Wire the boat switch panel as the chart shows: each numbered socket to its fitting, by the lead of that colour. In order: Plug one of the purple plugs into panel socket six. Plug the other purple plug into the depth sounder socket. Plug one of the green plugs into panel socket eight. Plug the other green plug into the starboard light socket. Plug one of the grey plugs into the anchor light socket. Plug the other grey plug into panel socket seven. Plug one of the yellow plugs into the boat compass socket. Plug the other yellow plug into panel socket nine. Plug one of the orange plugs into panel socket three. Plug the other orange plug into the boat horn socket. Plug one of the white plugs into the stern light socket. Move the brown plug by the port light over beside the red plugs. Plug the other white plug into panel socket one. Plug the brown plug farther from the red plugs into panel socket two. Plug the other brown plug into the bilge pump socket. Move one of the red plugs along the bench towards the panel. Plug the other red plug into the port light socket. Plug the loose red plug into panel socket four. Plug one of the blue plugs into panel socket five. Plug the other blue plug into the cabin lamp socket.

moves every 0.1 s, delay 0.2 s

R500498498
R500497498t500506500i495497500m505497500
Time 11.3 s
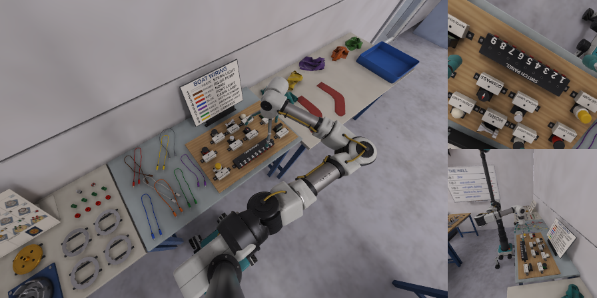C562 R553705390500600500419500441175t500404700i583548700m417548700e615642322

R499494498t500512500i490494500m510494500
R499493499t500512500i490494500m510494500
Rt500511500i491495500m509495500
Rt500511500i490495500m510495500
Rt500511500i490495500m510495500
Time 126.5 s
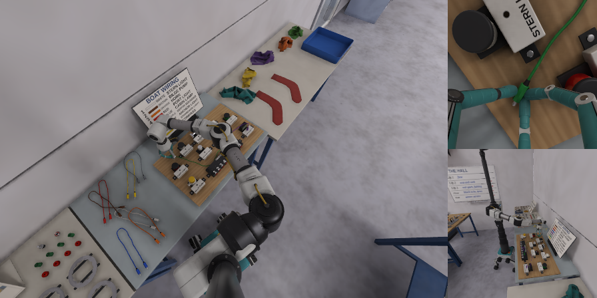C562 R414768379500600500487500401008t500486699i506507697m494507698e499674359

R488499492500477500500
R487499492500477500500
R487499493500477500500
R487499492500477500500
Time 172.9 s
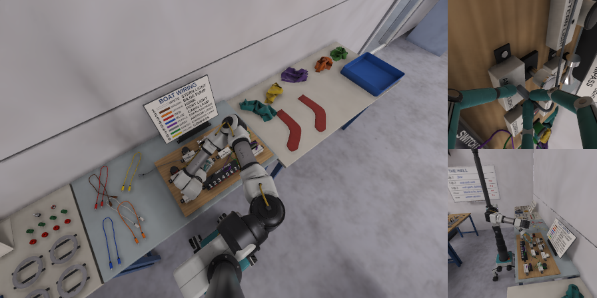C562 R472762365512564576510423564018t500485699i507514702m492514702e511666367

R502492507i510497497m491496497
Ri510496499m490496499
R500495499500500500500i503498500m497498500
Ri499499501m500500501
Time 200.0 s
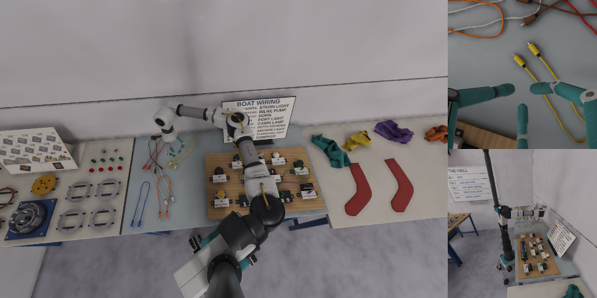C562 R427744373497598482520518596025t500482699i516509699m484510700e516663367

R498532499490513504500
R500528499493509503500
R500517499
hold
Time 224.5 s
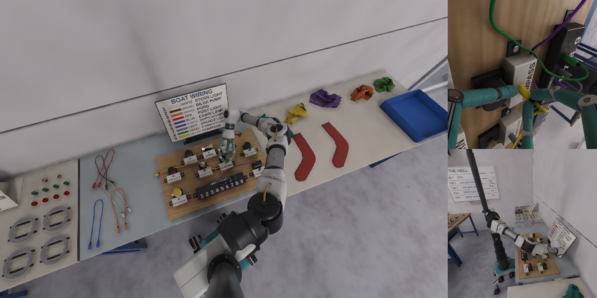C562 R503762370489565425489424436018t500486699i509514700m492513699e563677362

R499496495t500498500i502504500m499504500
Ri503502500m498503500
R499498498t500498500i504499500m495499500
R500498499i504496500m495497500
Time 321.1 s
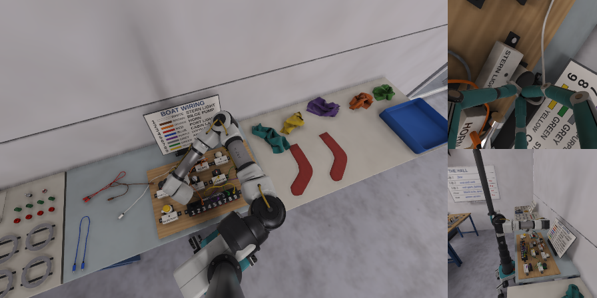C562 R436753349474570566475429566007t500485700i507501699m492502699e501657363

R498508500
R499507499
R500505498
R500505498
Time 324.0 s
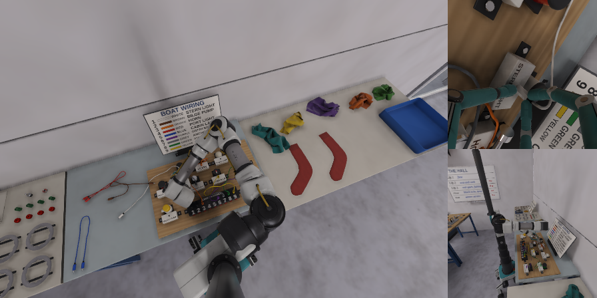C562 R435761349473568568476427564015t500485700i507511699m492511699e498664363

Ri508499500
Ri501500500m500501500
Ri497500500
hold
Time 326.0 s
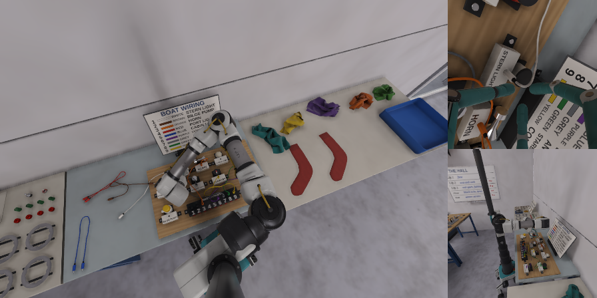C562 R436746345481574564480433572024t500482700i516509699m484510699e499655363

R473485493486518498500
R471489492486517499500
R470492492486517500500
R470495493487517501500
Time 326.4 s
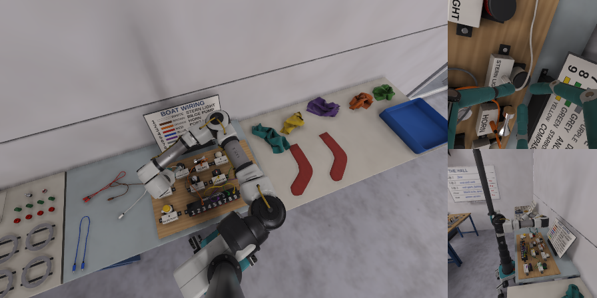C562 R429740343496584553495446584024t500482700i516509699m484510699e496654361

R470497493487517501500
R470498493487517502500
R471498493486517503500
R471498493487517504500
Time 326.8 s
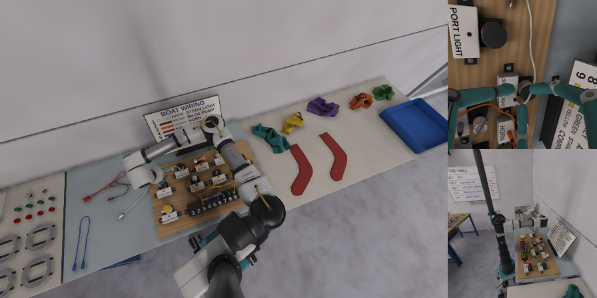C562 R420739340506592539513461591024t500482700i516509699m484510699e490657358

R472499494487517505500
R472498493487517505500
R472498494487517506500
R472499493488517506500
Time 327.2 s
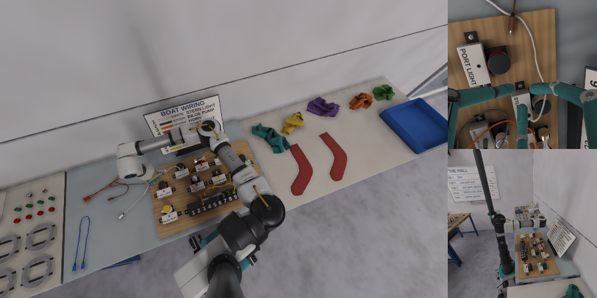C562 R410739337508597523533476591024t500482700i516509699m484510699e486661355

R474499493489516507500
R482499495493512505500
R491499497
R497498498499502501500
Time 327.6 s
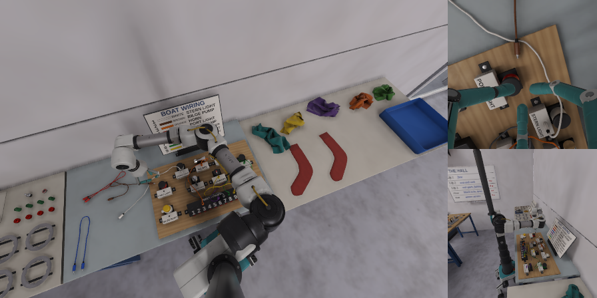C562 R401739334505600507551492585024t500482700i516509699m484510699e483665353

R499499498
hold
hold
B501503500
B504514500
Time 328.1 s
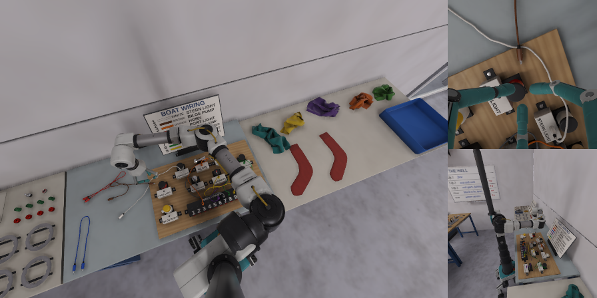C562 R399739333503600505554494584024t500482700i516509699m484510699e483666353

B508529499
B513544499
B516553499
B517558499
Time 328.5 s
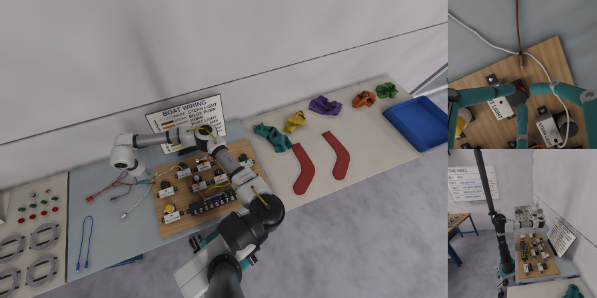C562 R396739331502600504554495584024t500482700i516509699m484510699e479666350

B516556499
B514548500
B511536500
B507521500
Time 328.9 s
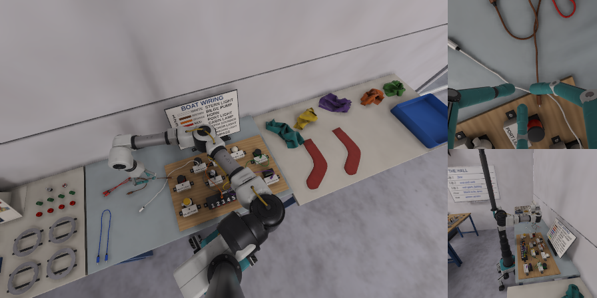C562 R398739332504600505554494584024t500482700i516509699m484510699e481666351

hold
hold
hold
hold
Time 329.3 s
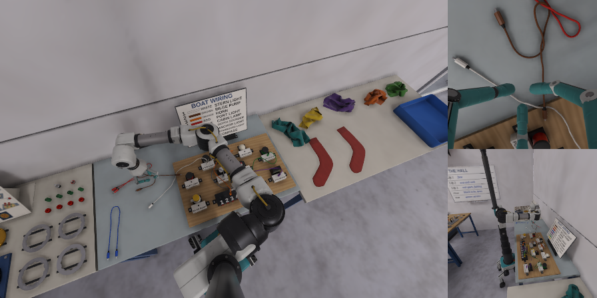C562 R402739335504600505554494584024t500482700i516509699m484510699e488666356

hold
hold
hold
hold
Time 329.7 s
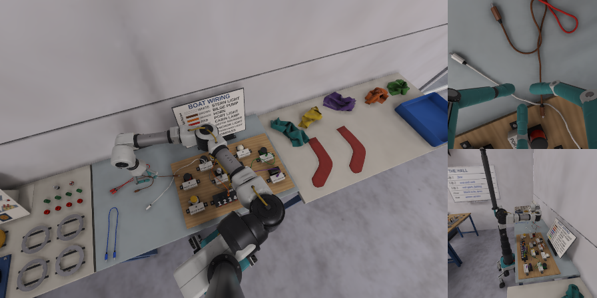C562 R399739333503600504554495584024t500482700i516509699m484510699e483666352

hold
hold
R491499497496506503500
R481499494493512506500
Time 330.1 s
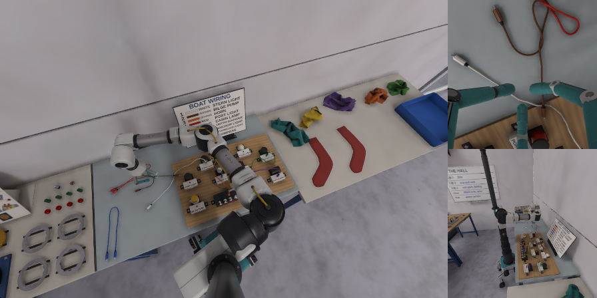C562 R399739334503600505554494584024t500482700i516509699m484510699e483666353

R474499492490516508500
R472500491489517509500
R472501491490518510500
R473504492490518511500
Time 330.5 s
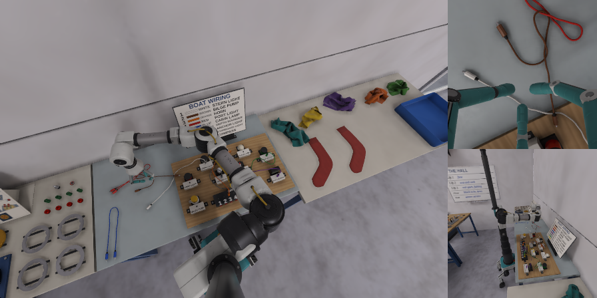C562 R393739331497600497565504576024t500482700i516509699m484510699e482668352

R476510492491518511500
R479516493491518512500
R485522494492517512500
R489526495493517513500
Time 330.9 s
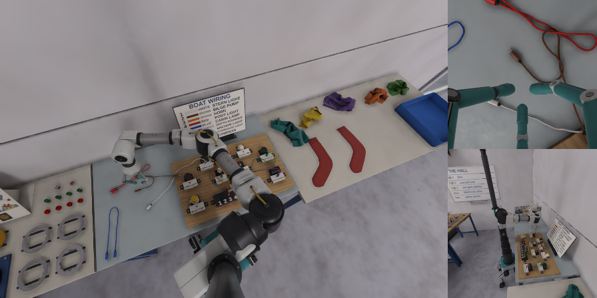C562 R383741328484598487578521559024t500482700i516509699m484510699e483673351

R494529496494517513500
R498531497494517513500
R500529498496514510500
R501525498497510507500
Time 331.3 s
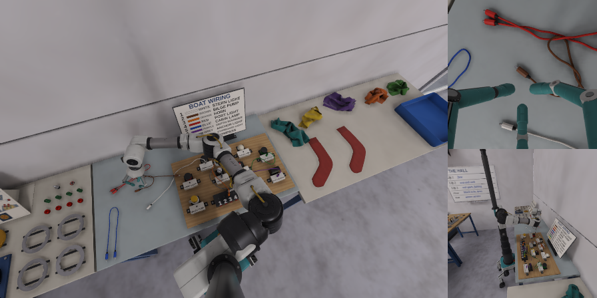C562 R378750327467593484584537540024t500482700i516509699m484509699e489682352

R500516498499505504500
hold
hold
hold
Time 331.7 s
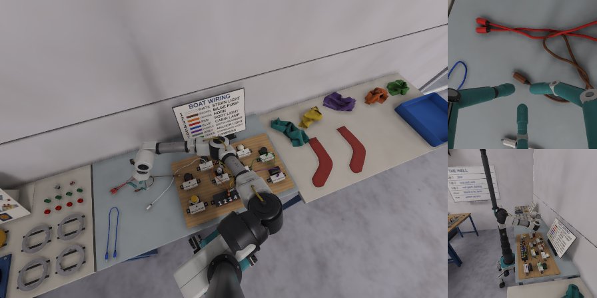C562 R378758327458589485584545530024t500482700i516509699m484509699e496690352

hold
hold
R499500498
hold
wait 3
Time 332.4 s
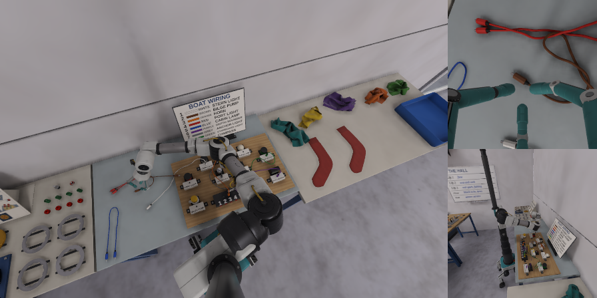C562 R377758327457589485584545530024t500482700i516509699m484509699e496691352

R500487498t500502499i498499499m502499499
R501474499500499499500t500507498i493496498m508496498
R506459502501495498500t500502500i499499500m501499500
R515454506502490496500t500504499i495497499m505497499
R530457512503486494500t500496501i504502501m496502501
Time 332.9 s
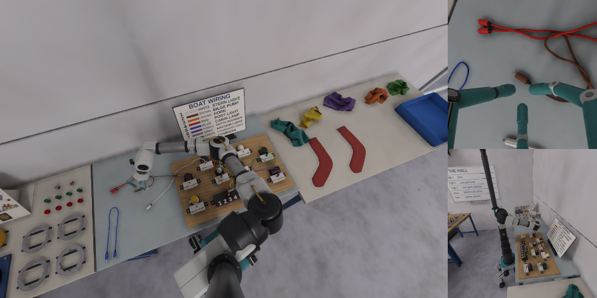C562 R377755326457589485584545530019t500484699i514508698m486508698e496689353

R544467518503484493500i503502501
R555480523503483493500
R559489525503483493500m499501501
R561495525504483493500
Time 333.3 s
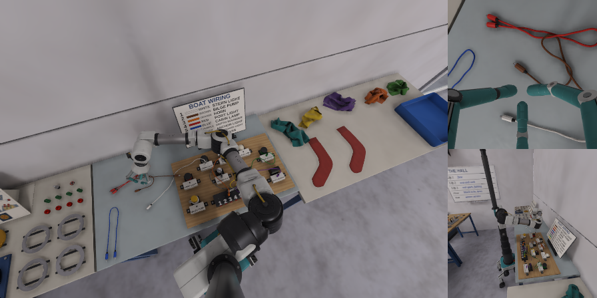C562 R386742330465592483582539542019t500484699i514507699m486508699e500681358

R561498524505483493500
R562499524505483493500
R561499524505483493500
R561498524505483494500
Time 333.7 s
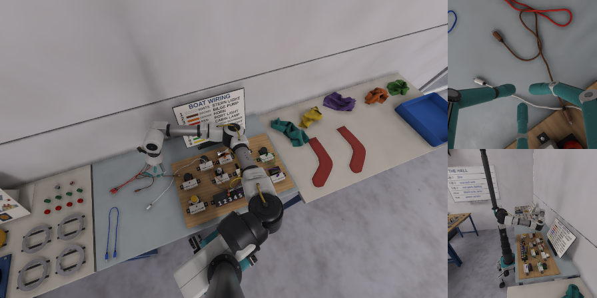C562 R407739339475595481574531559022t500483699i515508699m485509700e513677363

R559498523505484494500
R554498521505485495500
R546499517504488496500
R529499511503492497500
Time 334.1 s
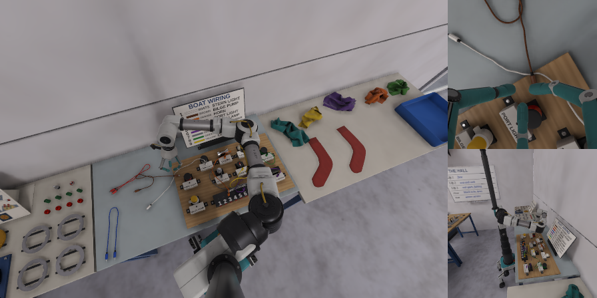C562 R428739348485597483563523575022t500483699i515508699m485509700e528674366

R514499504
R503499500
hold
hold
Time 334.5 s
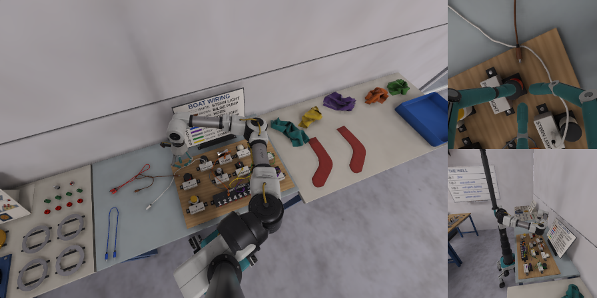C562 R440739353490598485555518582022t500483699i515508699m485509700e536672367

hold
B501503505
B504510518
B507519536
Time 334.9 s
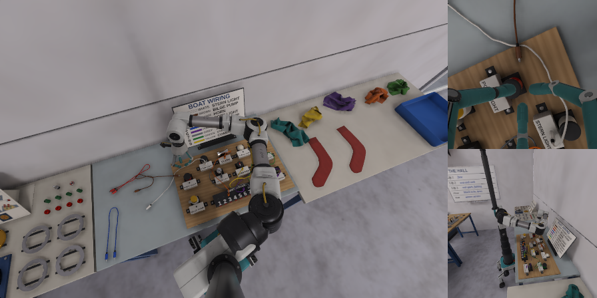C562 R441739353490598486554517582022t500483699i515508699m485509700e536672367

B510527552
B511532561
B512533563
B511529557
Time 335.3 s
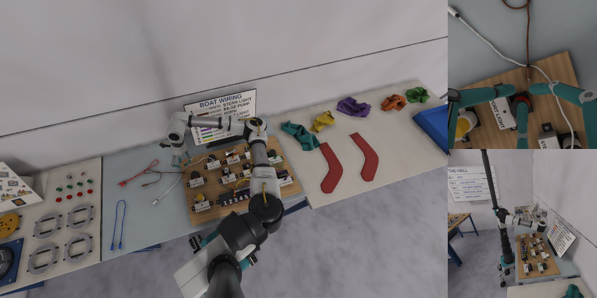C562 R438739352490598485554518582022t500483699i515508699m485509700e527672365

B508521543
B504510524
hold
hold
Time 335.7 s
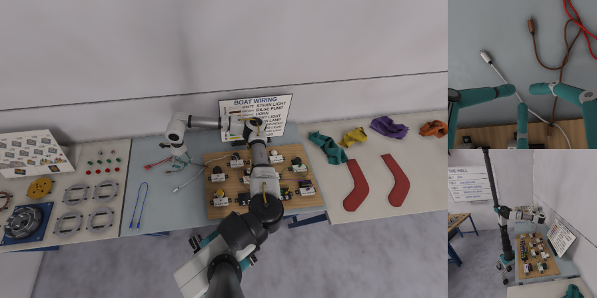C562 R441739353491599486555517582022t500483699i515508699m485509700e538672367

hold
hold
hold
hold
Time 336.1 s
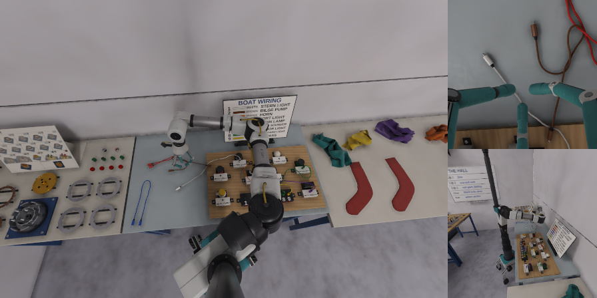C562 R442739354490598486555517582022t500483699i515508699m485509700e537672367

hold
hold
hold
hold
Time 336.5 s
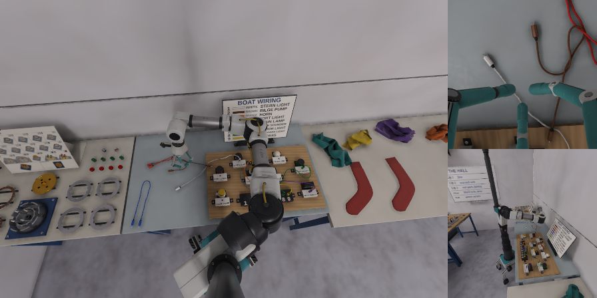C562 R440739353490598485554517582022t500483699i515508699m485509700e536672367

R512499503501497499500
R524498508503493498500
R539498515504490498500
R547498518505488498500
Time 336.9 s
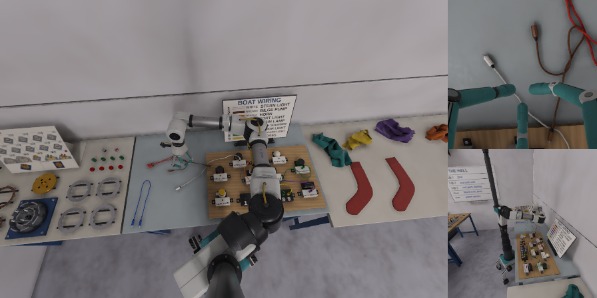C562 R441739353491599486554517582022t500483699i515508699m485509700e537672367

R552499520506487497500
R554500521506486497500
R553504521506486497500
R551509519506486497500
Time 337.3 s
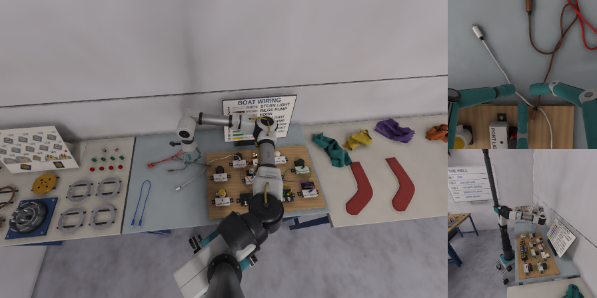C562 R456739360495599490543511589022t500483699i515508699m485509700e549670366

R541519514506487498500
R529526510505489498500
R515528504504492499500
R506524501502495499500
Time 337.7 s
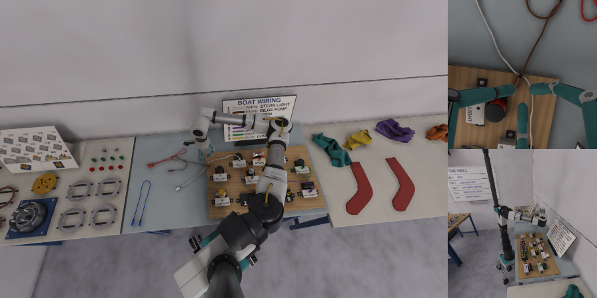C562 R472741366498600496530504595022t500483699i515508699m485509700e563668363

R501515499
hold
hold
hold
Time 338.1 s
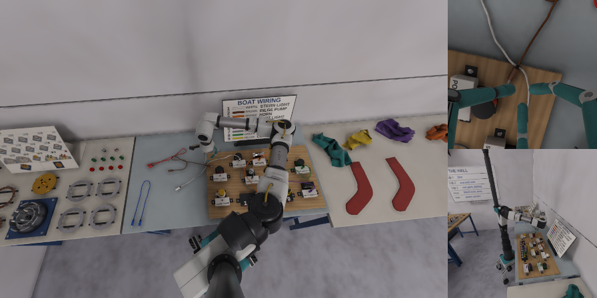C562 R477751369500600500521500598022t500483699i515508699m485509700e565670362

R500512494
R500525490
R501538487
R501540488
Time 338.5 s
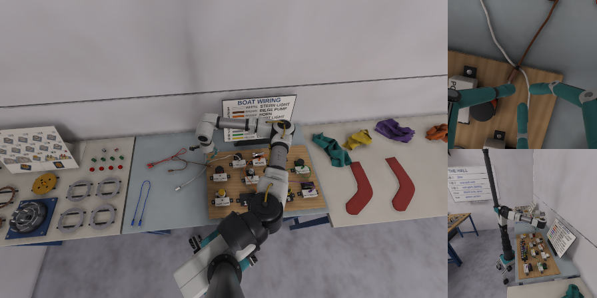C562 R477754368500600500521500598022t500483699i515508699m485509700e565670362

R501537491
R500529494
R499517497
hold
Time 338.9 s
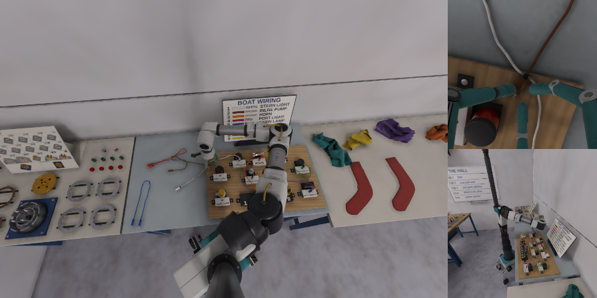C562 R478767365500600500521500598022t500483699i515508699m485509700e564676361

R500501499
hold
hold
hold
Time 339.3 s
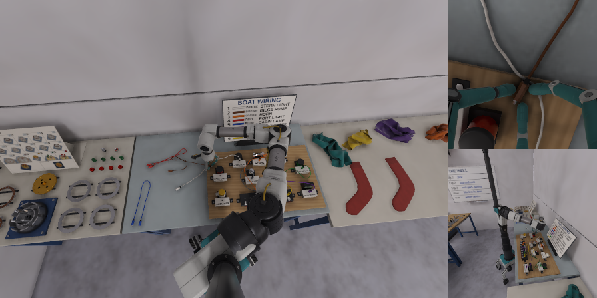C562 R477770365499600500521500598021t500483699i515508699m485509700e564677361

Ri501501501
hold
Rt500504500i497498501m504497500
hold
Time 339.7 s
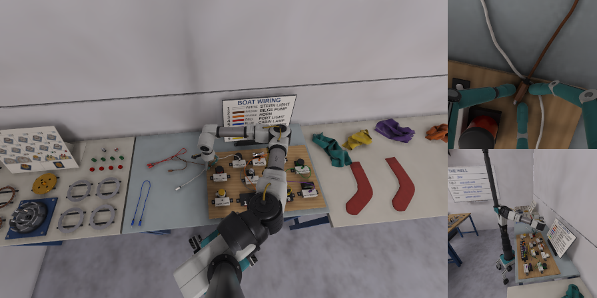C562 R477770365499600500521500598021t500483699i515508699m485509700e564677361

Rt500504500i496498500m504497500
Rt500499500i495497500m501500500
hold
Rt500504499i496497498m505496498
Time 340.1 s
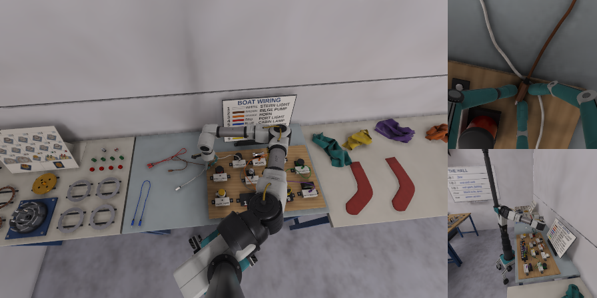C562 R477770365499600500521500598016t500485700i513508700m488507700e564677361

Rt500510497i491495496m511493496
Rt500513496i487492494m515491494
Rt500511497i491493496m512492496
Rt500511497m510492496
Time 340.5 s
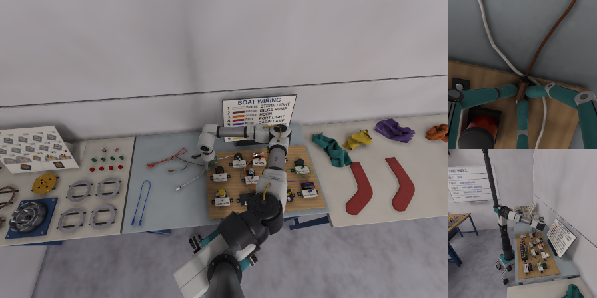C562 R477770365499600500521500598011t500486699i508506698m491506699e564677361

hold
Rt500511496m510491495
Ri493492496m510490495
hold
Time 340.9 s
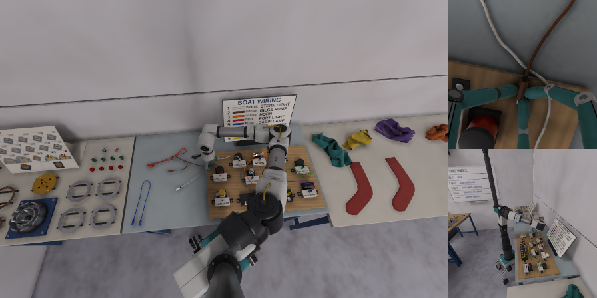C562 R478770365500600500521500598009t500486699i507506698m492506699e564677361

hold
hold
hold
hold
